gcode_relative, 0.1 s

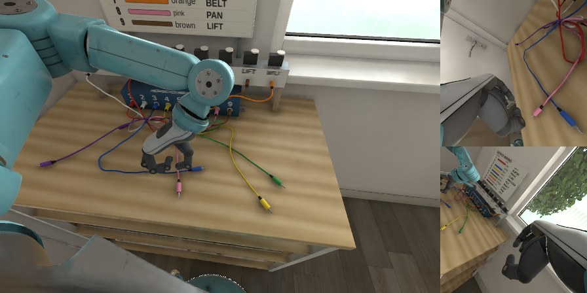R 433 -303 255, 16 23 -96, 76 59 27, 10, tips 17 29 106, 18 65 107, 6 44 74. L 334 207 82, -23 -15 -96, 54 -84 0, 10, tips 18 -30 106, 18 -65 108, 6 -44 74. Base. Camera 184 28 446, 56 23 -79, 38 -92 0

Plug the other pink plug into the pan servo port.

T1 G91 G1 X0.0 Y0.0 Z0.0 A0.0 B0.0 C0.0 S10.8
T2 G91 G1 X0.1 Y-0.4 Z-7.0 A0.0 B0.0 C-0.5 S9.9
